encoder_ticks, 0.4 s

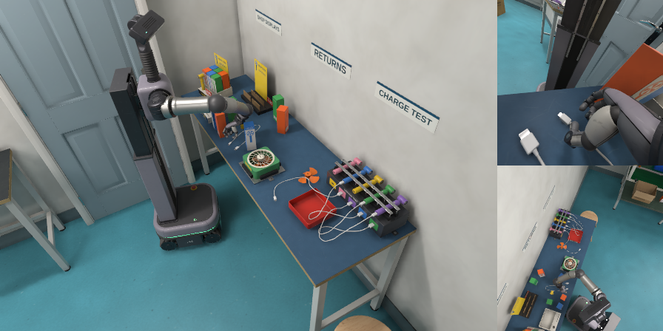R joints 97 17 46 81 140 75 79, 385 -63 32, -14 -34 -93, -84 54 -7, 14, tips 14 21 90, 14 58 91, 6 36 63, -8 34 55. Torso joints 772. Base. Camera 370 -1613 1260, 5 73 -69, 99 -14 -9
3149,2240,2576,2968,3644,2901,2952,14,14,21,90,14,58,91,6,36,63,-8,34,55,772,0,0,2048

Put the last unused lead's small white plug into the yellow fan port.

3116,2235,2560,2952,3622,2878,2932,14,14,21,90,14,58,91,6,36,63,-8,34,55,772,0,0,2048
